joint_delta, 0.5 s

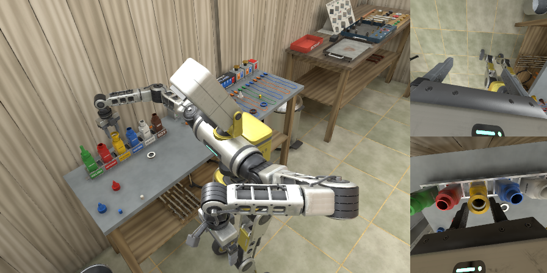R joints 67 87 -62 72 87 -94 57, 356 -615 178, 0 0 -100, -95 -31 0, 47. L joints 3 122 22 118 130 -94 35, 303 317 360, 0 0 -100, 0 -100 0, 110. Torso joints 478. Base. Camera 493 656 1095, -36 -67 -65, -83 54 -9

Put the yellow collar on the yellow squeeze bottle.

R463501478501517556501490 B500500500
